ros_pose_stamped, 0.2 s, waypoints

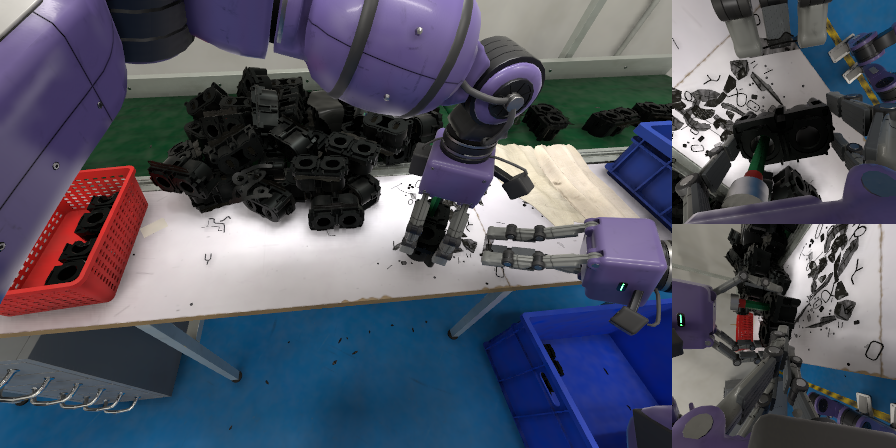R 424 -288 101, 49 77 -41, -20 -36 -91, 1. L 491 -202 85, 0 0 -100, -88 47 0, 115. Camera 212 -7 461, 62 -6 -78, -10 -100 0
right_pose: {position: {x: 0.4242, y: -0.2878, z: 0.1009}, orientation: {x: -0.810, y: 0.224, z: -0.158, w: 0.518}}
right_gripper: {position: 0.0014}
left_pose: {position: {x: 0.4907, y: -0.2021, z: 0.0854}, orientation: {x: -0.512, y: 0.859, z: 0.002, w: 0.001}}
left_gripper: {position: 0.1149}

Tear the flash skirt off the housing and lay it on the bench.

right_pose: {position: {x: 0.4365, y: -0.3136, z: 0.0940}, orientation: {x: -0.856, y: 0.205, z: -0.130, w: 0.456}}
right_gripper: {position: 0.0000}
left_pose: {position: {x: 0.5101, y: -0.1999, z: 0.0869}, orientation: {x: -0.564, y: 0.826, z: -0.001, w: -0.001}}
left_gripper: {position: 0.0900}
